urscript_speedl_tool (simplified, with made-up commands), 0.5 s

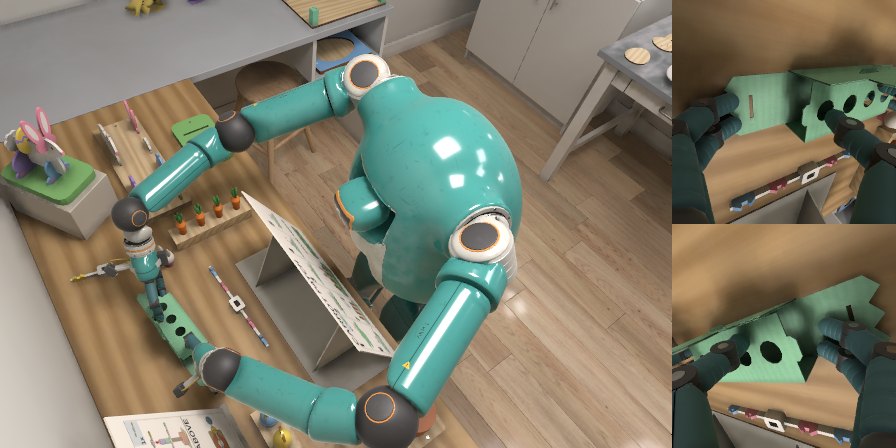R -325 1064 513, 15 89 -43, -30 45 84, 60, tips 0 -39 145, 12 38 146, -12 38 147. L -207 1060 385, -34 86 38, -57 -51 64, 75, tips 0 46 146, 12 -47 146, -12 -47 146. Base. Camera 1899, 6 81 58, 100 -7 0

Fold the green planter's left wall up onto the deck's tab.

right: speedl(in_tool([0.000, 0.000, -0.001, 0.00, 0.00, 0.00]), a=5)
right: rq_move(163)
right: set_thumb([0.000, 0.000, 0.000])
right: set_index([0.000, 0.000, 0.000])
right: set_middle([0.000, 0.000, 0.000])
left: speedl(in_tool([0.001, 0.029, -0.036, -0.11, 0.00, 0.01]), a=5)
left: rq_move(109)
left: set_thumb([0.000, 0.000, 0.000])
left: set_index([0.000, 0.002, 0.000])
left: set_middle([0.000, 0.004, 0.000])
set_base([0.000, 0.000, 0.000])
